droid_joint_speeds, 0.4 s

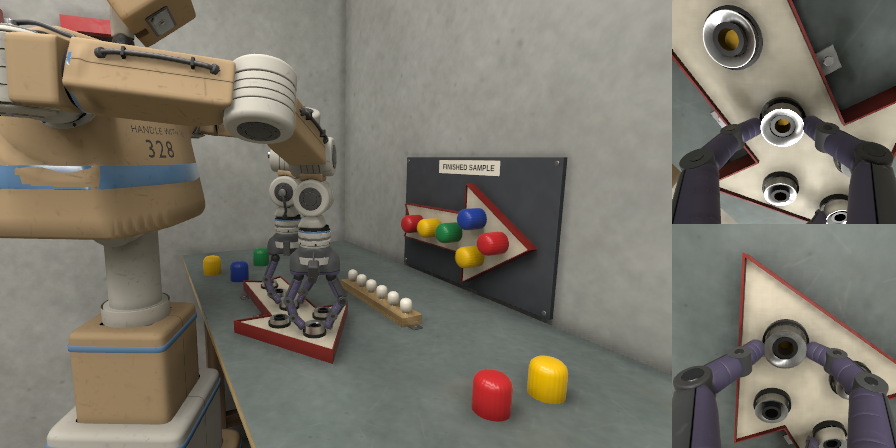R joints 87 -4 -112 77 -68 1 -8, 369 -54 45, 0 0 -100, -100 0 0, 34, tips 0 -25 146, 0 26 147. L joints 88 2 -111 100 -69 -7 7, 303 80 46, 0 0 -100, 100 -1 0, 33, tips 0 24 146, 0 -26 147. Torso joints 555. Base. Camera 421 -789 351, -2 99 -16, 100 2 0

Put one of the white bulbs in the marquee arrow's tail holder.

[0.17, 0.16, 0.06, 0.04, -0.08, 0.14, -0.13, 0.57, 0.000, -0.024, 0.000, 0.000, 0.020, 0.001, 0.16, 0.15, 0.08, -0.03, -0.05, 0.18, -0.17, 0.57, 0.000, 0.028, 0.001, 0.000, -0.020, 0.001, 0.000, 0.000, 0.000, 0.000]
